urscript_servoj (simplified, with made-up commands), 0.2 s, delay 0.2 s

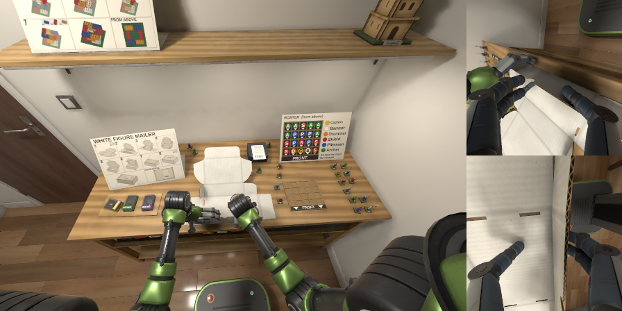R joints -27 -5 100 -16 -65 -149, 438 -60 24, -10 0 -99, -99 1 10, 62, tips 0 -41 145, 12 38 147, -12 38 146. L joints -9 -6 108 5 -102 -80, 416 60 85, 0 -70 -71, 0 71 -70, 58, tips 0 37 146, 12 -38 147, -12 -38 147. Torso joints 712. Base. Head -5 50. Camera 107 -7 894, 64 -6 -76, -10 -100 0
right: servoj([-0.4751, -0.0856, 1.7527, -0.2875, -1.1425, -2.6090])
right: rq_move(130)
right: set_thumb([0.000, -0.041, 0.145])
right: set_index([0.012, 0.038, 0.147])
right: set_middle([-0.012, 0.038, 0.146])
left: servoj([-0.1597, -0.1061, 1.8909, 0.0814, -1.7721, -1.3888])
left: rq_move(138)
left: set_thumb([0.000, 0.037, 0.146])
left: set_index([0.012, -0.038, 0.147])
left: set_middle([-0.012, -0.038, 0.147])
set_torso([0.712])
set_base([0.000, 0.000, 0.0000])
set_head([-0.0956, 0.8692])

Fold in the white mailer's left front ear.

right: servoj([-0.4685, -0.0749, 1.7191, -0.2655, -1.1516, -2.6223])
right: rq_move(132)
right: set_thumb([0.000, -0.040, 0.146])
right: set_middle([-0.012, 0.039, 0.147])
left: servoj([-0.1918, -0.1304, 1.8956, 0.0850, -1.7478, -1.3584])
left: rq_move(135)
left: set_thumb([0.000, 0.039, 0.146])
set_base([0.000, 0.000, 0.0003])
